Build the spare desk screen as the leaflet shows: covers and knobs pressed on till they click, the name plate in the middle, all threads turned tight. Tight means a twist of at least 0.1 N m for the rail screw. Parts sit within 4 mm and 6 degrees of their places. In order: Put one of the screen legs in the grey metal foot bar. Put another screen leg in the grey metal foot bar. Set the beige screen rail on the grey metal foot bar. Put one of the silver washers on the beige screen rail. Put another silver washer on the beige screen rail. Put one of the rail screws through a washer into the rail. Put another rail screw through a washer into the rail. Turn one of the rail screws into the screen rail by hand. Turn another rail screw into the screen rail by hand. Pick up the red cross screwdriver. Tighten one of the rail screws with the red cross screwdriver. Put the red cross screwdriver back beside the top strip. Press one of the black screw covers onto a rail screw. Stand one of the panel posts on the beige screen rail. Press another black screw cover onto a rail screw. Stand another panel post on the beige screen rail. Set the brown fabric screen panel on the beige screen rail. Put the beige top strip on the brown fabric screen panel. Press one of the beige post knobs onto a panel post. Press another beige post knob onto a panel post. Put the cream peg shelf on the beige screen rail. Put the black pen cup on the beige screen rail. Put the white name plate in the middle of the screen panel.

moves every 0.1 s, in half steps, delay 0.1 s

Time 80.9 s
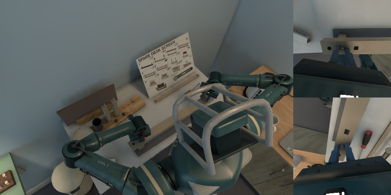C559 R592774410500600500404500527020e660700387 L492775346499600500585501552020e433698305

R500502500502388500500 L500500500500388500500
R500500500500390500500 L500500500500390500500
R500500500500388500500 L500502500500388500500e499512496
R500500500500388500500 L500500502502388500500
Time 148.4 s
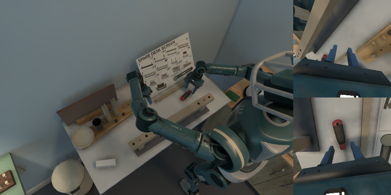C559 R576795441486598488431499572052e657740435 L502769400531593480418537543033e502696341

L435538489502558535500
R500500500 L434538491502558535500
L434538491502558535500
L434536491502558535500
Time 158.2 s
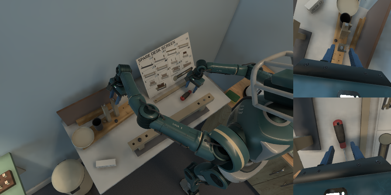C559 R576793441487598488431499572052e657739435 L455754395467590472435500576045e503693343

L498506498
L495516495
L488530491
L484538488
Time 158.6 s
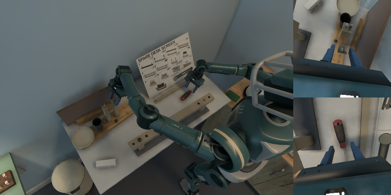C559 R576793441487598488431499572052e657739435 L454757394467590472435500576045e503695343

L488534489
L492522492500498500500
L495512495
hold
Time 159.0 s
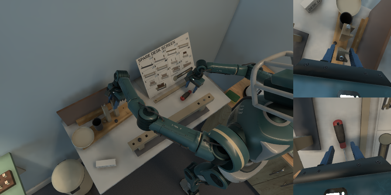C559 R576793441487598488431499572052e657739435 L452762392468590472435501576045e503697342

hold
L500500500500500500460
L500500500500500500460
L500500500500500500460
hold
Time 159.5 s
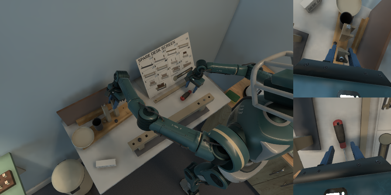C559 R576793441487598488431499572052e657739435 L452763392468590472435501576033e503698343

hold
hold
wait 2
R489494493497504505480 L500488500
R474484486493512511500 L500476500
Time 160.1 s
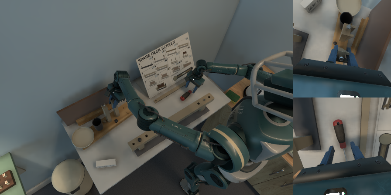C559 R576793441486598488431499572052e658739435 L452763392468590471435501576027e503697342

R450474474490522518500 L500466500
R430468466484530527500 L500464500
R415474458480534532500 L500462500
R408486455480538534500 L503460497
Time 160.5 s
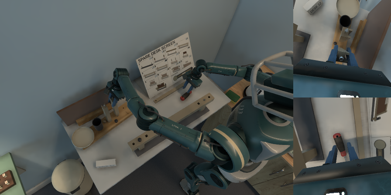C559 R564788435468593483445497584032e655743432 L452755392468590472435500576027e502693341

R408502455480538532500 L512456484
R417510461481534531500 L522454468
R439510472486526524500 L534448450
R463510483493516515500 L545444436
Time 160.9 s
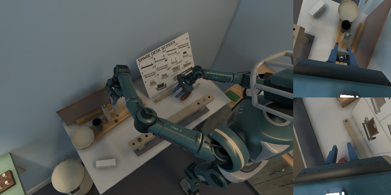C559 R545788426443580482469500595032e650750424 L455746388467590472435500576027e499687331

R483506492498508508500 L548442433
R495502497 L543448438
R500500500500500502500 L531462456
L521476472
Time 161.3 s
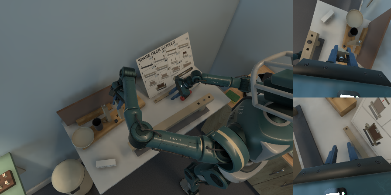C559 R542789425438577484474500597032e650752422 L464734374467590472435500576027e496683315

L511490488e501490488
hold
L500500500
hold
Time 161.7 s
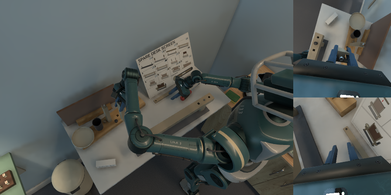C559 R542789425438577483474500597032e650752422 L466732372468590472435500576027e496682314

hold
B500502500
B500505500
B500509500
B500512500
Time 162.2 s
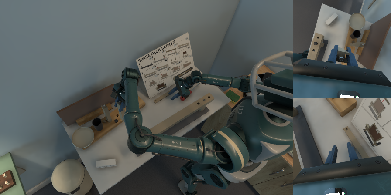C559 R541789424438577483474500597032e648752421 L465732371468590472435500576027e494682312

B501516500
B501520500
B501523500
B500525500
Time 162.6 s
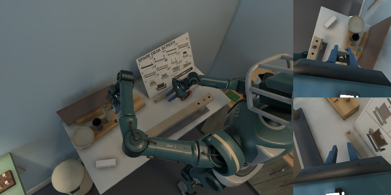C559 R534789420438577483474500597032e641752417 L459732367468590472435501576027e488682308

B500528500
B501530500
B501532500
B501535500
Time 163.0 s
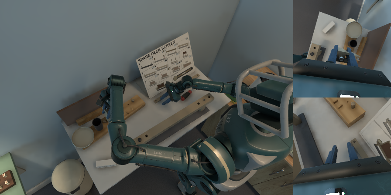C559 R524789413438577483474500597032e631752410 L448732361468590472435500576027e477682301

B501537500
B501538500
B501538500
B501538500
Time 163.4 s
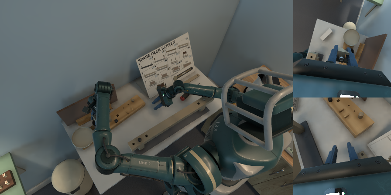C559 R510789405438577483474500597032e617752401 L435733352468590472435501576027e463682292

B501539500
B501539500
B501538500
B501537500
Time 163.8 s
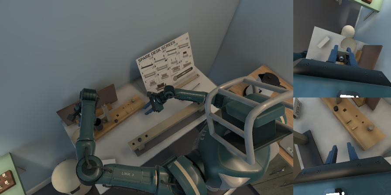C559 R498789397438577483474500597032e606752394 L422732344468590472435500576027e452682285

B501536500
B501535500
B501533500
B501531500
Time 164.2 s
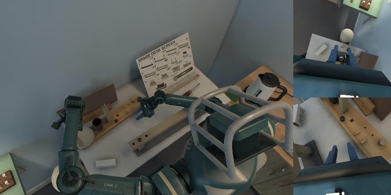C559 R485789388438577483474500597032e593752386 L409733335468590472435500576027e439682277

B501528500
B501526500
B501523500
B500520500
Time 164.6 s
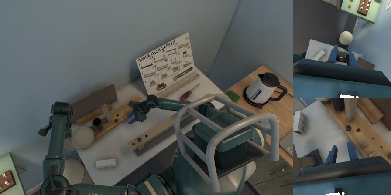C559 R474789382438577483474500597032e582752379 L398733329468590472435500576027e428682270

B500517500
B500513500
B500509500
B500506500
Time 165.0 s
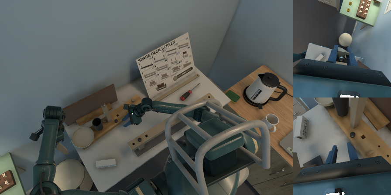C559 R467789377438577483474500597032e575752374 L392733324468590472435500576027e421682266

hold
hold
hold
hold
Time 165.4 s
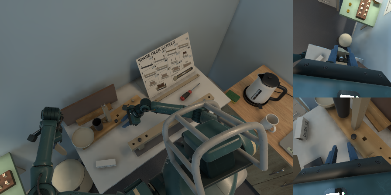C559 R467789377438577483474500597032e575752374 L391733324468590472435500576027e421682265

hold
R494500509
R485500519
R472500533
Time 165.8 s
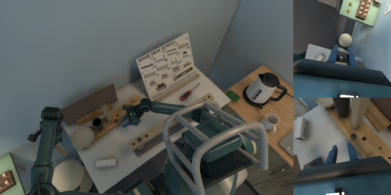C559 R466789377438577483474500597032e574752374 L391732324468590472435500576027e421682265

R466500542
R471500537
R480500526
hold
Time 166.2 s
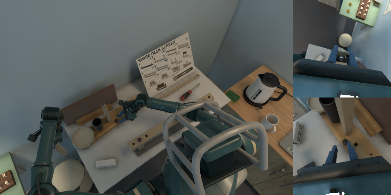C559 R460789386438577483474500597032e565747375 L391733324468590472435500576027e421682265

R497498503
hold
hold
R496506499
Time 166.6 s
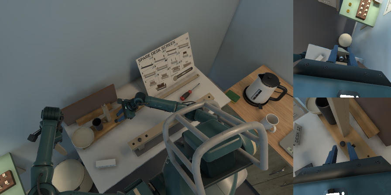C559 R459789387438577483474500597032e565747375 L391732324468590472435500576027e421682265

R490514498
R481526494
R475532492
R477526495
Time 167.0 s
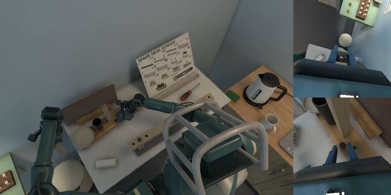C559 R455794386438577483474500597032e561747373 L391732324468590472435500576027e421682265

R484516496
R492508498
hold
hold
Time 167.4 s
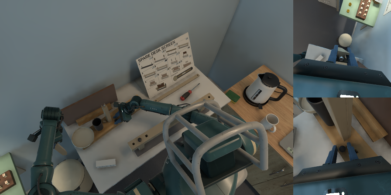C559 R453796385438577483474500597032e558747371 L391732324468590472435500576027e421682265

R500500498500500500468
hold
hold
hold
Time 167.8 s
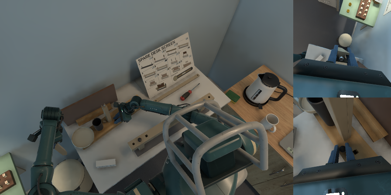C559 R453796385438577483474500597021e558747371 L391732324468590472435500576027e421682265

hold
hold
R500486500
R504468499
R524446493
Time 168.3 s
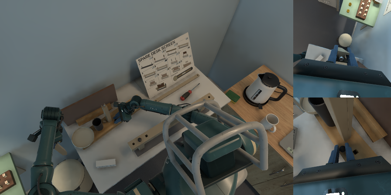C559 R453793385438577483474500597020e559746372 L391733324468590472435501576027e421682265

R548434486
R569428483500498500500
R578428481
R583428478498496500500
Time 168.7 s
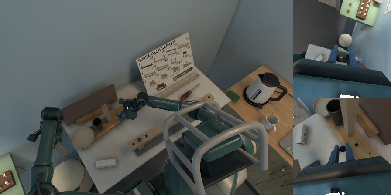C559 R466778381438577484474499597020e574748378 L391732324468590472435501576027e421682265

R583428478
R585428478
R583428478
R581428477500496500500
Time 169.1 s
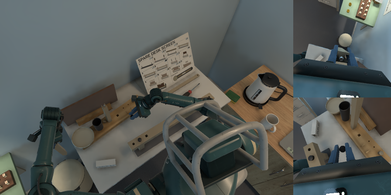C559 R482765377438577483473500596020e585747382 L391733324468590472435501576027e421682265

R583428478
R583430478
R583428478498498500500
R583426478e540496497
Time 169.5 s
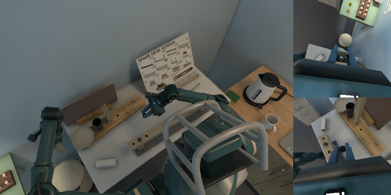C559 R502747372438576482471500596020e602741386 L391733324468590472435501576027e421682265

R583430480498496500500e508534473
R589438487e506540466
R595448497e522524474
R600470510500498498500e573490486
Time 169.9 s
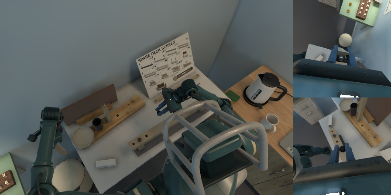C559 R521733369438576480470500595020e606747380 L391732324468590472435501576027e421682265

R603492523e610478478
R600512539500496500500e615486454
R591532549e612486439
R586544556e603482435
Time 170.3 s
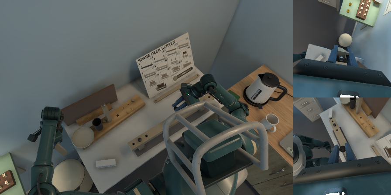C559 R540734375439576479468500595020e624744375 L391732324468590472435500576027e421681265

R583550560e574494435
R581550559500498498500e544508440
R581552559e528512449
R579552559e532496458
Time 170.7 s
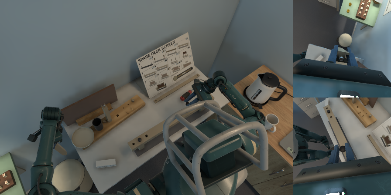C559 R558744387439576478467500594020e640743361 L391732324468590472435500576027e421681265

R581554559500498500500e537484465
R583552560502498500500
R581552559
R577552556e518482494
